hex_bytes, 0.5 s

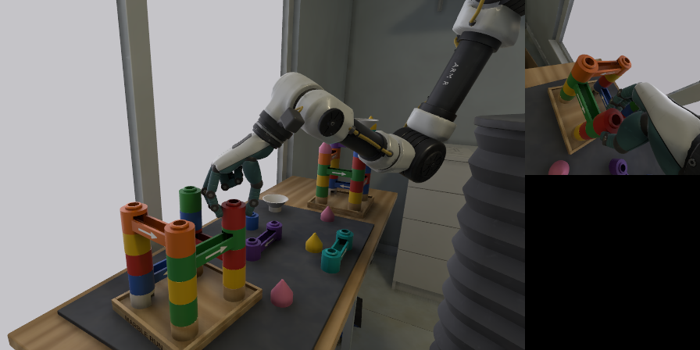R -47 207 512, -1 100 1, -100 -1 -2, 35, tips 14 22 124, 24 72 125, 7 73 125, -10 43 56, -22 41 51. Base. Camera 410, 1 27 96, 100 -2 0

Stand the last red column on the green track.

7FC7FA8018008008007477F66ED81C8078C180D8018D78118027F78197F77FD816800800800
